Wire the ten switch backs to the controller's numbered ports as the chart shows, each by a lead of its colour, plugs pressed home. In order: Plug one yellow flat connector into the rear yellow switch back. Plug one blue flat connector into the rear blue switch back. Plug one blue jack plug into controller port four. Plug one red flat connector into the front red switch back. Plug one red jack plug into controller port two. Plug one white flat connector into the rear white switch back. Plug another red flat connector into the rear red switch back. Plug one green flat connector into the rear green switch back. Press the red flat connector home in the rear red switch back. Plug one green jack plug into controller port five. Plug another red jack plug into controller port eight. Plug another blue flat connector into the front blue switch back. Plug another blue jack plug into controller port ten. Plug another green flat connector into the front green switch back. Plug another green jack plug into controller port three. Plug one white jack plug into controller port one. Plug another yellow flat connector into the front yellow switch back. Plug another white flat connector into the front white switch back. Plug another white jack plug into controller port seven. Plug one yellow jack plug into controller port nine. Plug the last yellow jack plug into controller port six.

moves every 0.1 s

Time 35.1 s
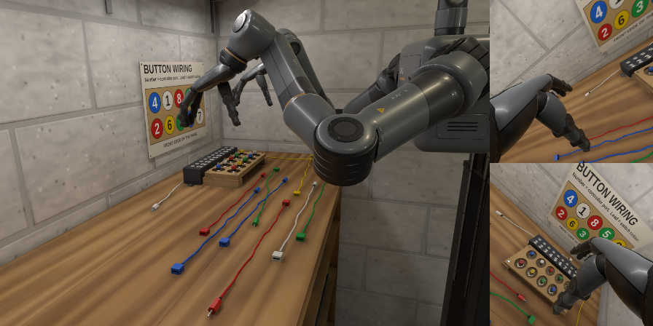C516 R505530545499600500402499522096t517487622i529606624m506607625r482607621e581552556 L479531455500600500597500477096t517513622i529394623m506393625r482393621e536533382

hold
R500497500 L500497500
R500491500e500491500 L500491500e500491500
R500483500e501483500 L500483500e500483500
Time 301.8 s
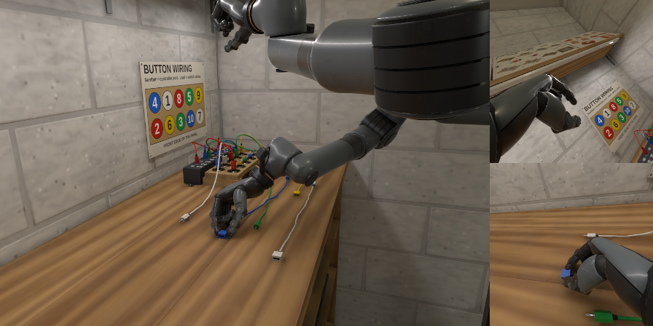C516 R486589426480574436412515545003t516532623i525559625m506544572r487540564e593546495 L490485453455557569531582452012t516473624i525434625m506456575r487460567e537500324

R500502501t503521493i498479491m500500497r500500497
Rm500500497r500500497
Rm500500497r500500497
hold
Rm500500497r500501497
hold
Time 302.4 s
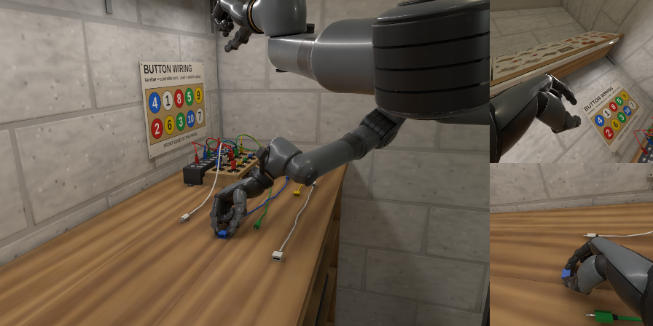C516 R486589426480574436412516545003t516532623i525559625m506544567r487541559e593546495 L490485453455557569531582452012t516473624i525434625m506456575r487460567e537500324

Rm500500497r500501498
hold
hold
R500499501m500501499r500501499
R500495501
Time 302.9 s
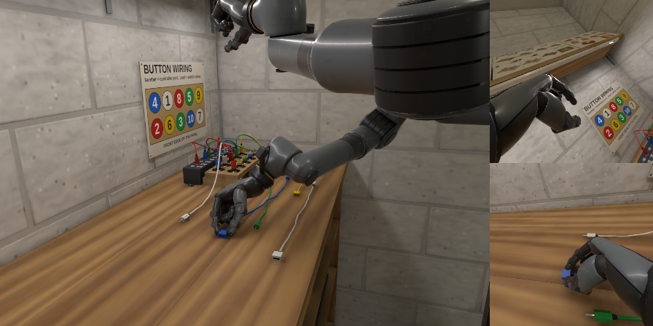C516 R486589427480574436412516545003t515532623i525559625m506545564r486542557e593546495 L490485453455557569531582452012t516473624i525434625m506456575r487460567e537500324

R501487503501499500500e498497508
R503479505502499501500t506515495i499485494e498495514
R508473512504497502500t506509498i499491497
R514468520506496502500
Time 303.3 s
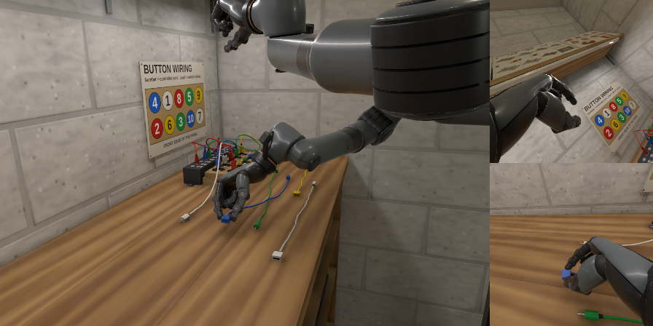C516 R488581429480576438411513544004t515532623i525559625m506545563r486543556e593544500 L489485453455557569531582452012t516473624i525434625m506456575r487460567e537500324

R519464528509494503500t505512497i499488496
R523463534511492504500t504515496i499486495e512486541
R525464538512491505500t503517494i499484493e515482545
R526463540512491505500t503518494i498481492e518479544
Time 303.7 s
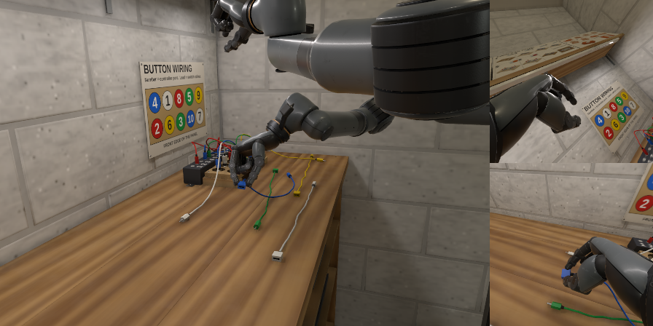C516 R499564446481584450406499534004t516532623i525560625m506545563r486543556e599539517 L490485454455557569531582452012t516473624i525434625m506456575r487460567e537500324

R526463541512491505500t504520493i499479491e521477543
R526465541512490506500t505521492i498479490e523473541
R526468543514489505500e525468541
R525472545515488504500e527462539
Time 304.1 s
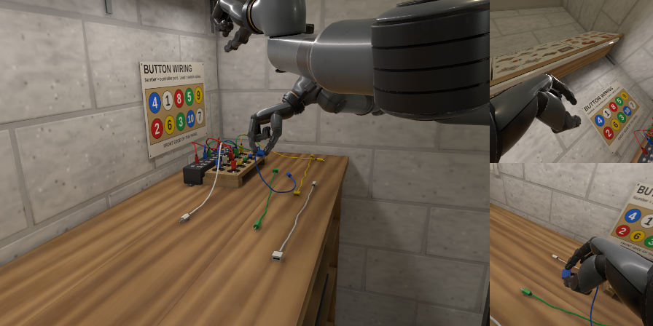C516 R510550465480591464403486519003t515533623i525559625m506545563r486543556e609528535 L490485454455557569531582452012t516473624i525434625m506456575r487460567e537500324

R523479548517487503500e530457536
R522484551518486503500e535453532
R521487553519486503500e538452526
R521489554520486504500e541450520
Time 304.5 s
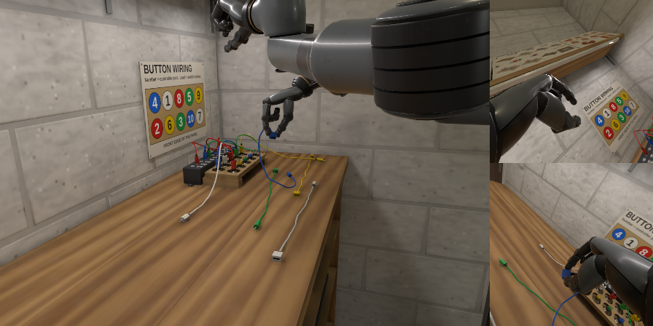C516 R519544488480597486402479494003t515533623i525559625m506545563r486543556e624509548 L490485454455557569531582452012t516473624i525434625m506456575r487460567e537500324

R522490554520486506500t506518494i498482492e544448513
R522490554519485508500t506515496i499484494e547445506
R522491555518485509500t506513496i499486495
R522492552516486509500t505516495i499484494
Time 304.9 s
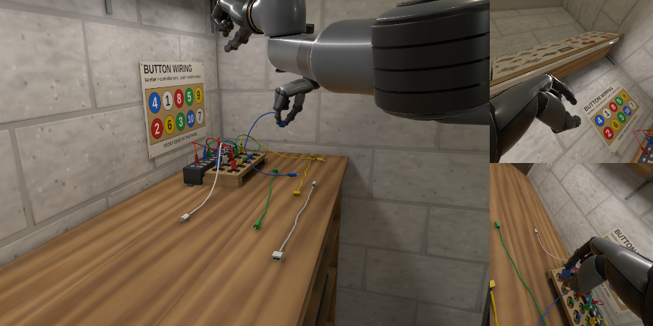C516 R527540509470595505409473470004t517532623i525560625m506545563r486543556e644486551 L490485454455557569531582452012t516473624i525434625m506456575r487460567e537500324

R517494539512490508500t504518494i498481492
R510497525507493506500t504520493i498479491
R506498519505495504500t504521492i498478490
R506497519505496504500t504518494i498481492
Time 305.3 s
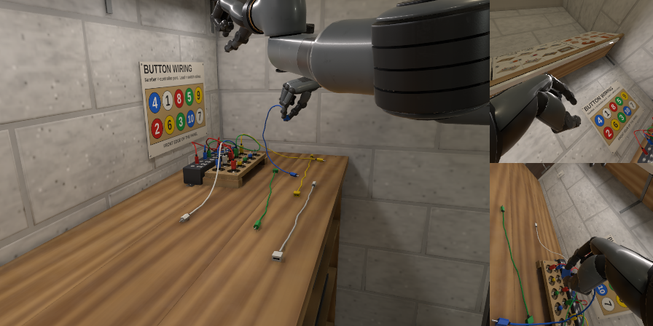C516 R533538523460590513416469455003t516532623i525560625m506545563r486543556e654473548 L490485454455557569531582452012t516473624i525434625m506456575r487460567e537500324

R507498518505496504500t504512497i499488496
R508499519506494505500t505510497i499489496
R507502525508492507500t504509498i499490497
R506506531509491507500t503511497i499488496
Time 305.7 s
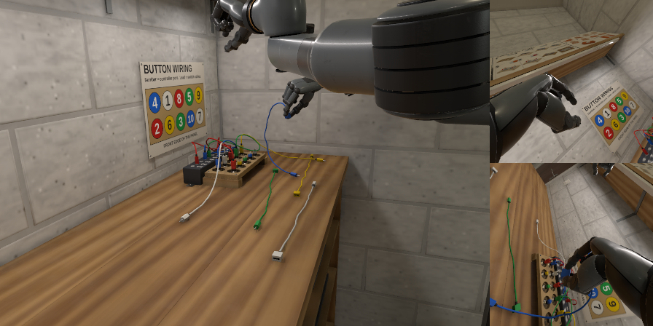C516 R536538533450584518425468442005t518531623i525560625m506545563r486543556e659474546 L490485453455557569531582452012t516473624i525434625m506456575r487460567e537500324

R500513532510491507500t503514496i499486495
R490521527510492507500t503515495i499485494
R482528520510492506500t503514496i499486495e486542507
R477533515510493505500t503516495i499484494
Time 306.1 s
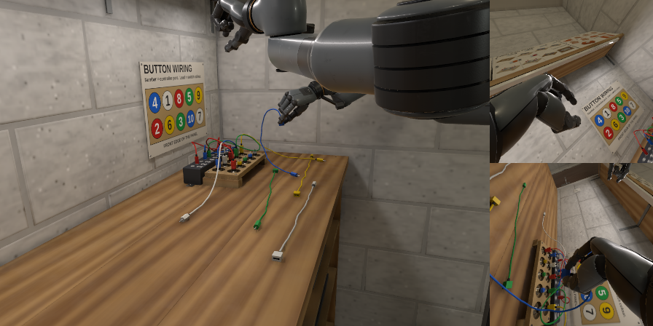C516 R530548544439576523436471429004t518532623i525560625m506545563r486543556e658488547 L490485454455557569531582452012t516473624i525434625m506456575r487460567e537499324

R476535513509494504500t503518494i498482492
R476535513509493504500t503520493i498479491
R476533513509493505500t504522492i498478490
R476530513508495505500
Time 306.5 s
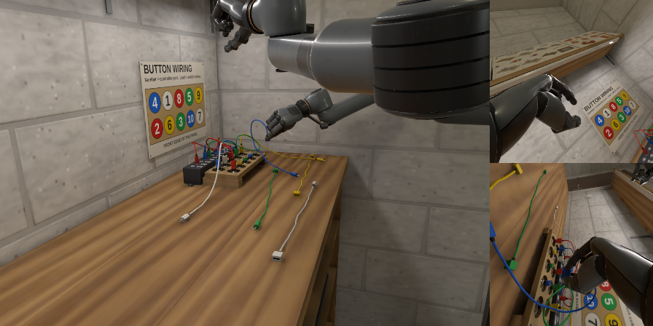C516 R519563550431568526446477419003t516532623i525559625m506545563r486543556e647505548 L490485454455557569531582452012t516473624i525434625m506456575r487460567e537499324

R475524512506496504500
R475516511504497502500
R477510509502499501500
R480505508501500501500
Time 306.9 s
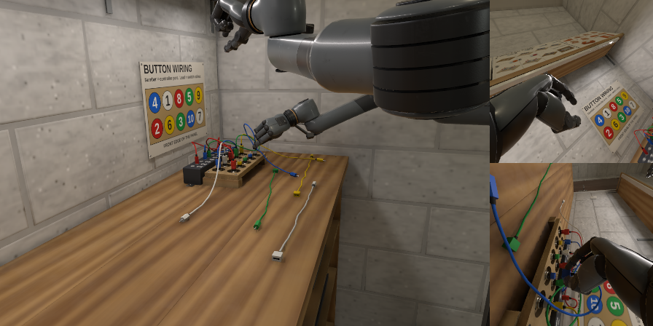C516 R510569554428564527450479416003t516532623i525559625m506545563r486543556e636515546 L490485454455557569531582452012t516473624i525434625m506456575r487460567e537499324

R486502505t506520493i498479491
R491500503t506514496i499486495
R496500502t505509498i499490497
hold
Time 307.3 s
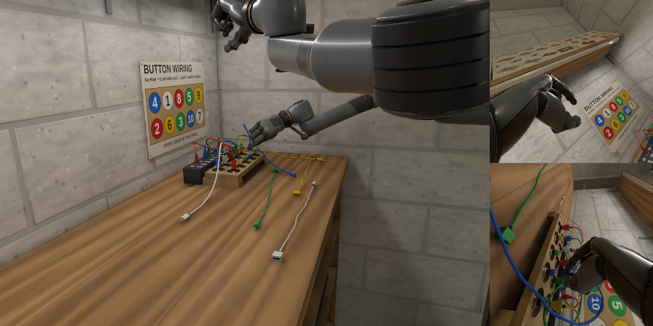C516 R505570556428564527450479416005t518531623i525560625m506545563r486543556e631516546 L490485454455557569531582452012t516473624i525434625m506456575r487460567e537500324

R500499500i499489496
Rt502510497
hold
hold
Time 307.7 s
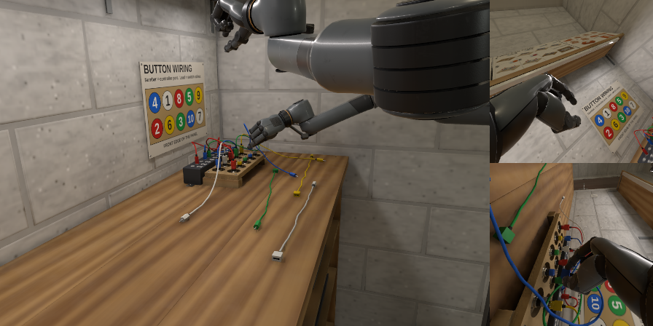C516 R505570556428564527450479416005t518531623i525560625m506545563r486543556e631516546 L490485454455557569531582452012t516473624i525434625m506456575r487460567e537500324

hold
hold
hold
R500502498502500499500
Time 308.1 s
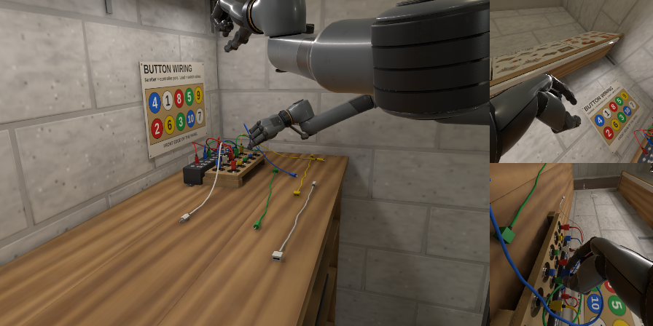C516 R505569556428564527450479416005t518531623i525560625m506545563r486543556e631516546 L490485454455557569531582452012t516473624i525434625m506456575r487460567e537500324

R500504497504500499500
R500504497504500499500
R500504498503500499500
R500503500
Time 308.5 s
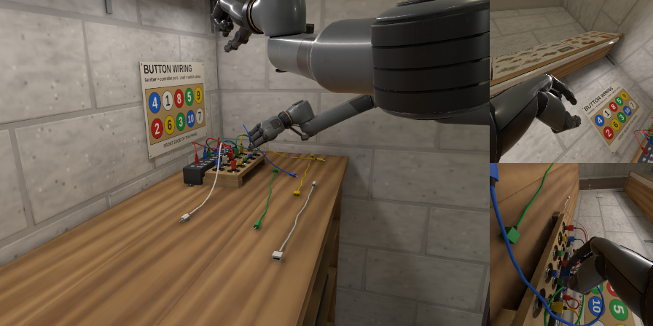C516 R505571555429563531450485415005t518531623i525560625m506545563r486543556e631516546 L490485454455557569531582452012t516473624i525434625m506456575r487460567e537500324

R500503500500500500500
R501503501498500501500
R500503501497500502500
R500502501496500502500
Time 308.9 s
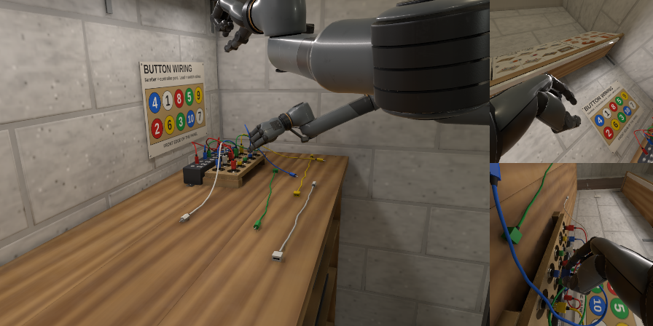C516 R505572555428563529450482415005t518531623i525560625m506545563r486543556e631517545 L490485454455557569531582452012t516473624i525434625m506456575r487460567e537500324

R500502501496500502500
R499503501496500502500t501511497i499490496
R499504501497500502500t502512497i499489496
R499504501498500502500t503514496i499487495
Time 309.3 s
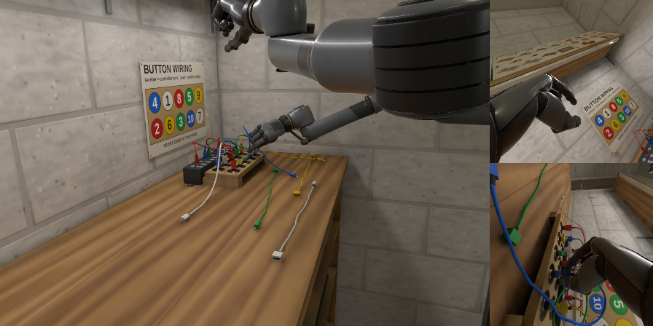C516 R505573556425562525451475416004t516532623i525560625m506545563r486543556e630520544 L490485453455557569531582452012t516473624i525434625m506456575r487460567e537500324

R500504501498500501500t504516495i499485494
Rt504518494i498483493
Rt505519493i498481492
Rt505521493i498479491
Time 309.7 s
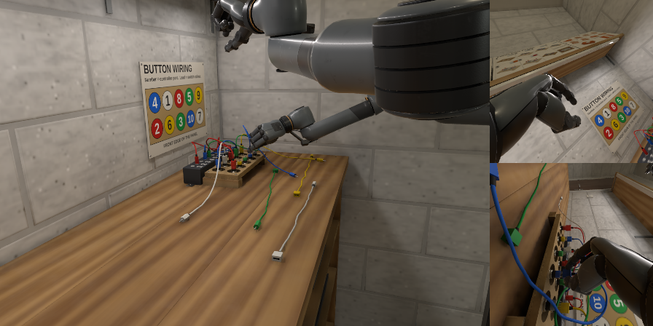C516 R505573556425562524451474417003t515533623i525560625m506545563r486543556e630521543 L490485453455557569531582452012t516473624i525434625m506456575r487460567e537500324

R499503501500500500500t506521493
hold
hold
R499504502497500500500
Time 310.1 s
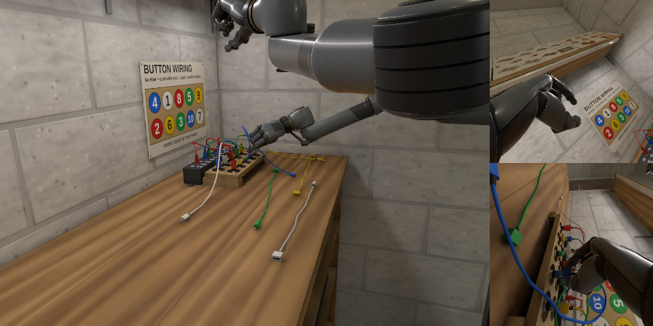C516 R505573556425561524452473417003t515533623i525560625m506545563r486543556e630521543 L490485453455557569531582452012t516473624i525434625m506456575r487460567e537500324

R499506502494500501500
R499508502494500500500
R498509502495500500500
R498509502496500500500t509520493
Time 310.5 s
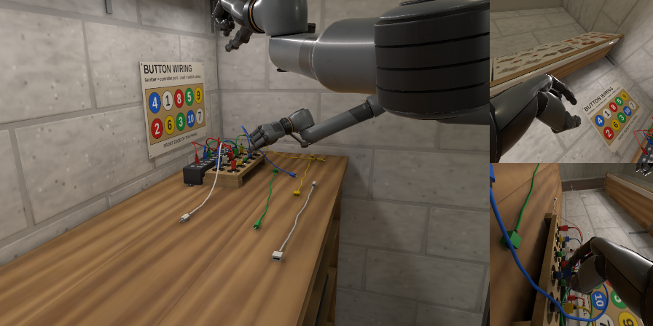C516 R505574556424562519452466419002t513534622i525560625m506545563r486543556e629523542 L490484453455557569531582452012t516473624i525434625m506456575r487460567e537500324

R498510502497500500500
R498511502498500499500
R497511501498500499500
R497509502496501499500
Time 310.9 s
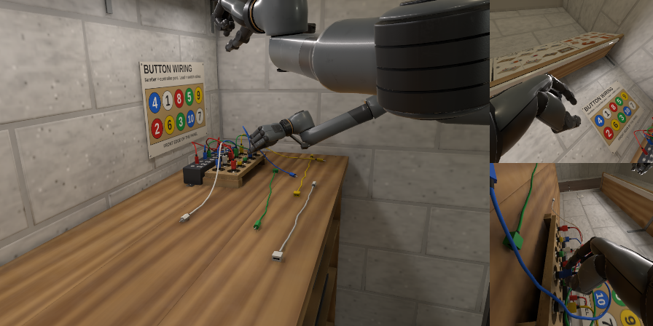C516 R505575556423562516452462421002t514534622i525560625m506545563r486543556e628524541 L490484453455557569531582452012t516473624i525434625m506456575r487460567e537500324

R497509502494501499500
R496509502495500498500
R495509502497500497500t510519493i498478490
R494509502500500496500
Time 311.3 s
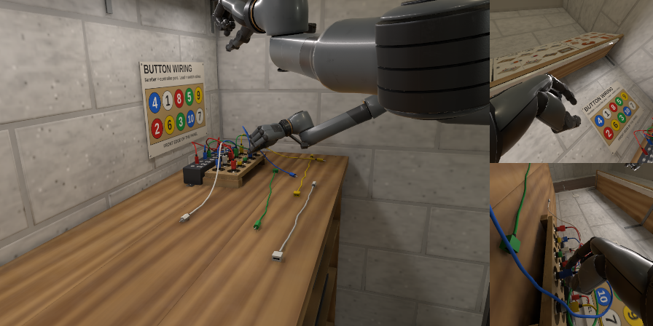C516 R505575556425565513451458423002t514534622i525560625m506545563r486543556e627524541 L491484453455557569531582452012t516473624i525434625m506456575r487460567e537500324

R495509502503500495500
R495509501504500497500
R496509500504500499500
R498506500503500502500t504519494
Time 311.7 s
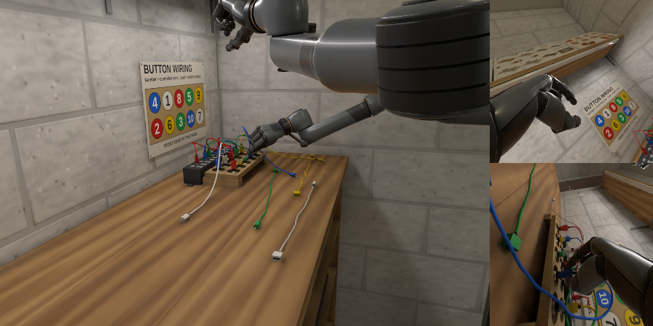C516 R505575556426565516451464421002t514533622i525559625m506545563r486543556e627522542 L490484453455557569531582452012t516473624i525434625m506456575r487460567e537500324

R501503500503500504500
R501501500504501504500
R501498500504501503500
R501498500
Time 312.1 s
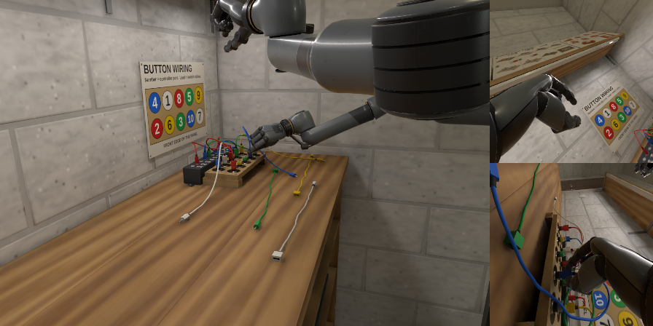C516 R505575556423561519452465419003t513533623i525559624m506545563r486543556e630524541 L489485453455557569531582452012t516473624i525434625m506456575r487460567e537500324

R500498500501500501500t506520493i498479491
hold
R501499501
Rt505516495i499484494 L500500500
Rt501505499i499494498
R500499500t500499500i500500499
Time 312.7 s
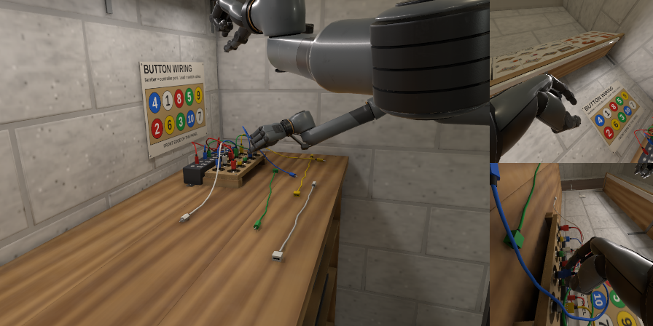C516 R505575556423560520452465419003t514533623i525560625m506545563r486543556e630524541 L489485453455557569531582452012t516473624i525434625m506456575r487460567e537500324

Rt500499500i500501500
Rt500498500i500501500
Rt500498500i500501500
Rt500496500i500503500
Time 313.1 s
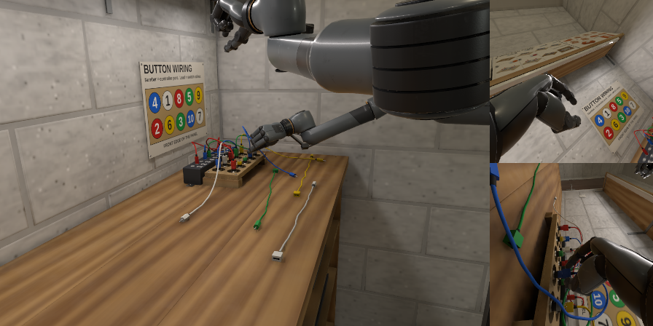C516 R505574556423560520452465419007t514530623i525563625m506545563r486543556e630524541 L490485454455557569531582452012t516473624i525434625m506456575r487460567e537500324

hold
hold
Rt501499500i500501500m500499505r500499504
Rt502499501i500501500m500500506r500498506
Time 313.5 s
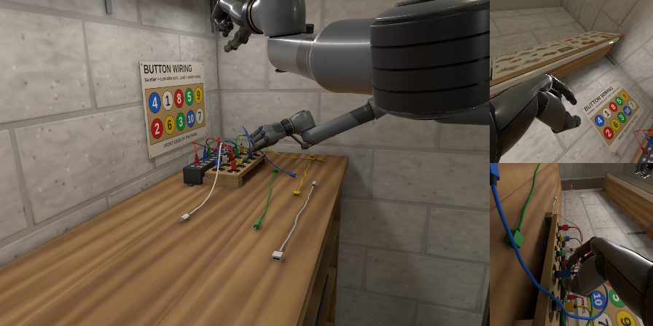C516 R505574556423560520452465419011t514527623i525565625m506544566r487542559e630524541 L490485454455557569531582452012t516473624i525434625m506456575r487460567e537500324

Rt502499501m500500506r500498508
Rm500500506
R502498499t501500500r500500504
R504497499t501500500m500499504
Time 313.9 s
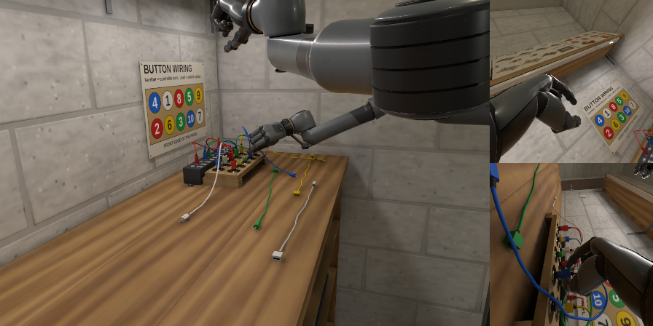C516 R505574556423560520452465419012t516526624i525566625m506544573r487540565e631524541 L489485454455557569531582452012t516473624i525434625m506456575r487460567e537500324

R507494498
R509490497
R512483497
R514478497
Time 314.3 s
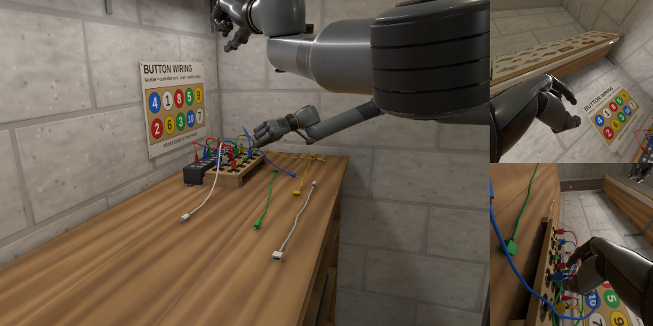C516 R510568554423560520452465419012t516526624i525566625m506544575r487541566e636521543 L489485454455557569531582452012t516473624i525434625m506456575r487460567e537500324

R514472496500501500500
R513468495500503501500
R512467495499507502500
R511469494498513503500
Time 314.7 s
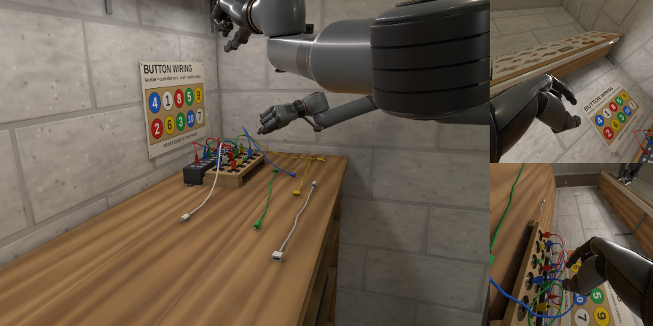C516 R515557553423559524448464422012t516526624i525566625m506544575r487541566e646515544 L489485454455557569531582452012t516473624i525434625m506456575r487460567e537500324

R509474493498519503500
R508478492498524503500
R508481491497527501500
R510484491496528499500
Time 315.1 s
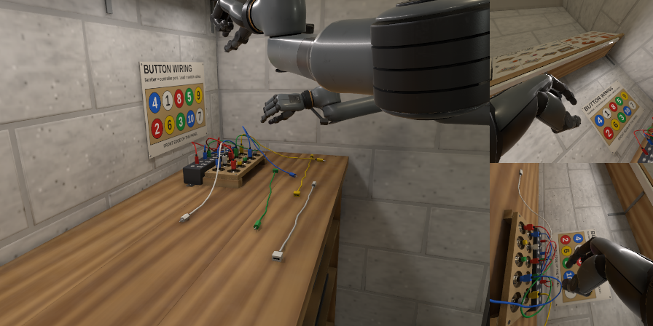C516 R519546550436559549424460449012t517526624i525566625m506544575r487541566e655519539 L490485454455557569531582452012t516473624i525434625m506456575r487460567e537500324

R510488492495524498500
R509492493494520497500
R506496494495514497500
R503497496497508499500
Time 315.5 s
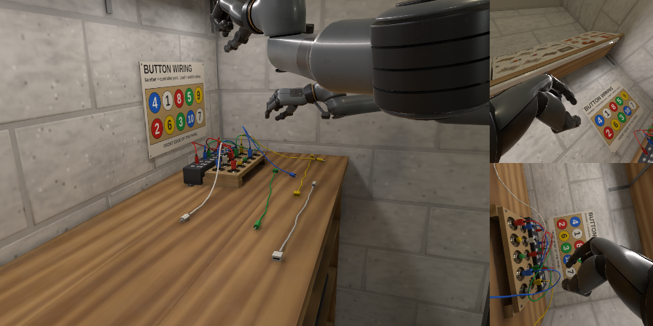C516 R523542547453566559412460474012t516526624i525566625m506544575r487541566e655522538 L490485454455557569531582452012t516473624i525434625m506456575r487460567e537500324

R501499499499504499500
hold
R500500500
hold
Ri500501500
Rt500496501i500506501
Rt500484502i502519503
